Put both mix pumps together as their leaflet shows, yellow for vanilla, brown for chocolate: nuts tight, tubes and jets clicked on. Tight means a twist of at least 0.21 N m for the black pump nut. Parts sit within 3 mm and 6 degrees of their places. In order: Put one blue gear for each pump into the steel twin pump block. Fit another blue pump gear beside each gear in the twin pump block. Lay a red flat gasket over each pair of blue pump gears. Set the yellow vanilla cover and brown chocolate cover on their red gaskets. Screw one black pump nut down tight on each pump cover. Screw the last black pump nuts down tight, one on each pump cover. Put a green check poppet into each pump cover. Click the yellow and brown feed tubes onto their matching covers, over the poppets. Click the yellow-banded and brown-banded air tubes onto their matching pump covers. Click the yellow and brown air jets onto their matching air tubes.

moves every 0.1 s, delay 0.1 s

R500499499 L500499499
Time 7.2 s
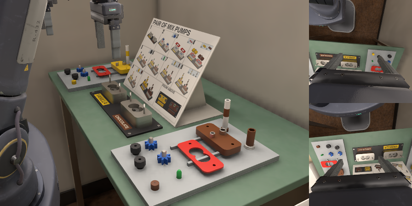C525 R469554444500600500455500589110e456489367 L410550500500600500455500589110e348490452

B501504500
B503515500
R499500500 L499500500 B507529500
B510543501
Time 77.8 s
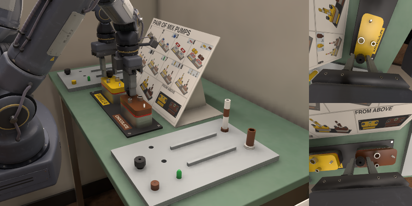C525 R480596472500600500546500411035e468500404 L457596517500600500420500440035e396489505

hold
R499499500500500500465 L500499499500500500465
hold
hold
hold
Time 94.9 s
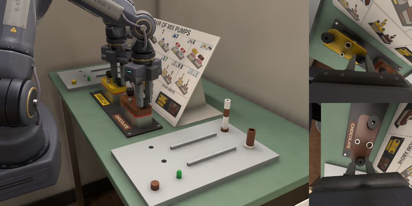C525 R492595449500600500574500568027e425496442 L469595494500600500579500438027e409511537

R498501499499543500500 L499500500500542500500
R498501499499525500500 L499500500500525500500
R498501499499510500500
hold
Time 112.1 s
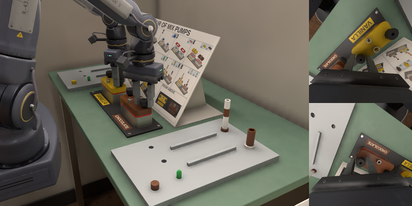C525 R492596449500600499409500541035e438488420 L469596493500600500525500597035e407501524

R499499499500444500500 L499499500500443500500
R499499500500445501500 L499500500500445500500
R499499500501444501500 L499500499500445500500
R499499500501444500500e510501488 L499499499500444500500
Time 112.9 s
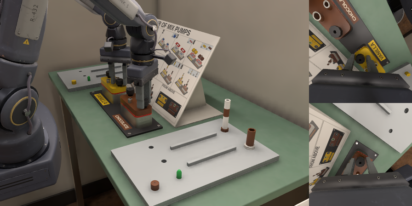C525 R492596449500600500466500406035e447489407 L469596494500600500402500518035e406494512

R499499500500454500500 L499500500500453500500
R499499500500469500500 L499499499500468500500
R499500500500485500500 L499499499500485500500
hold
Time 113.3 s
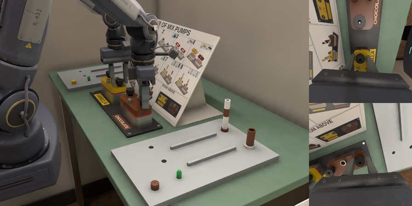C525 R492596449500600500522500403035e450490402 L469596493500600500408500461035e406493508

L499500500
R499499500
hold
R499499500500500500465 L499499500501500500465
hold
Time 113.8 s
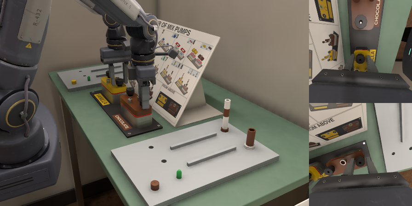C525 R492596449500600500524500403035e451490402 L469596493500600500408500461035e406493508

hold
hold
hold
hold
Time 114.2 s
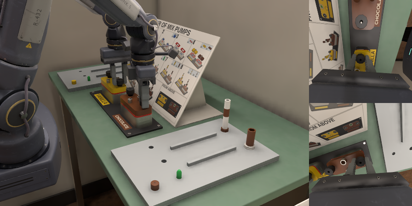C525 R492596449499600500524500403027e451490402 L469596494500600501408500461027e406493508

R500499499500504500500 L498500500499504500500
R500499499500518500500e496499506 L498500500499517500500
R500499499500533500500 L498500500500532500500
R500499499500543499500 L498500500500543500500
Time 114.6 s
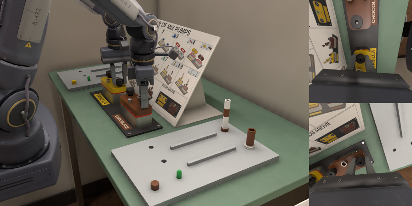C525 R492596449499600500507500400027e450490403 L469596494500600500403500476027e405493509

R500499499500550499500 L498500500500549500500
R500499498499552500500 L498500500500551500500
R500499498499553500500e490498515 L499500500500552500500
R500499498499553499500 L499500500500552500500
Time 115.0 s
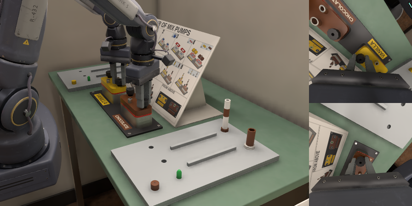C525 R492596449499600500440500420027e447489407 L469596494500600500411500545027e406495513

R499499498499554500500 L499500500500552500500
R499499498499553500500 L499500500500551500500e502508516
R499499498499553500500 L499500500500552500500
R499499498499553500500e488501519 L499500499500552500500
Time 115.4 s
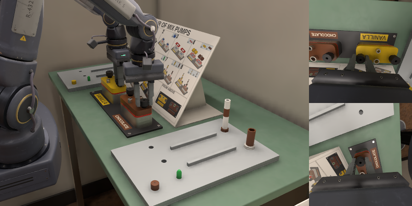C525 R492596449500600501401500485027e443488412 L469596494500600500467500594027e406498519

R499499498499554500500 L499500499500552500500
R499499498499553500500 L499500499500551500500
R499499498499554500500 L499500499500552500500
R498499498499553501500e487504524 L499500499500552500500
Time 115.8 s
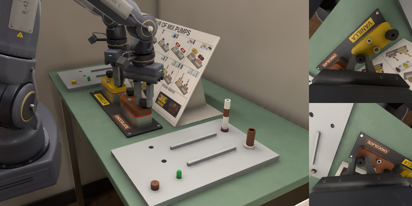C525 R492596449500600501419500559027e438488419 L469596494500600500541500591027e407501524

R498499498499552501500 L499500499500552500500
R498499498499554500500 L499500499500553500500e503512515
R498499498499553500500 L499500499500551500500
R498499498499553500500 L499500499500551500500
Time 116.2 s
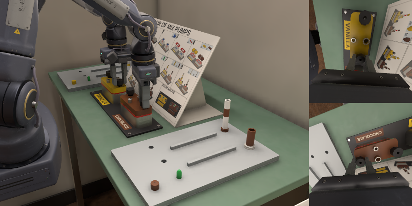C525 R492596449500600500483500599027e432490429 L469596494500600500593500538027e408504530

R498499498499553500500e487512528 L499500499500552500500
R498499498499553500500 L499500499500551500500
R498499499499554500500 L499500499500552500500
R498499499499553501500 L499500499500552500500e504515514
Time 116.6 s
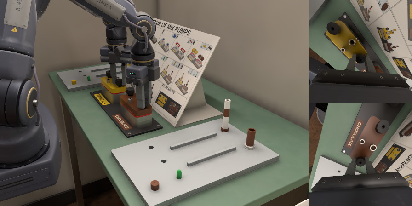C525 R492596449500600500556500583027e427494439 L469596494500600500593500464026e409509535

R498499499499553501500 L498500499500553500500
R498499499499553500500e490520528 L498500499500552500500
R499499499499553500500 L498500499500551500500
R499500499500547500500 L499500500500545500500
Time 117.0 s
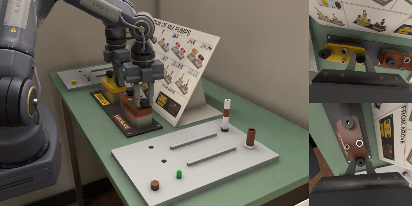C525 R492596449500600500598500520027e422501449 L469596493500600500543500410026e410514540

R499500499500538500500 L499500500500538500500
R499500499500521500500e497511511 L499500500500522500500
L499500499500509500500
R499500499500503500500
